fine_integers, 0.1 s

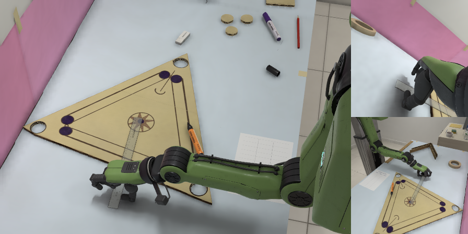R 583 -148 19, 33 0 -94, 94 1 33, 31, tips 15 15 108, 16 79 108, 6 43 74, -10 40 66. Camera 238 646 1235, 15 -66 -74, -97 -23 1
58329,-14765,1928,20283,20466,3534,3089,1544,1516,10819,1563,7893,10850,599,4318,7425,-994,3993,6620

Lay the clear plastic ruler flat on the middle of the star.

57994,-17583,3313,20806,20093,3262,2965,1588,1676,10720,1600,7748,10800,600,4319,7435,-994,3992,6630
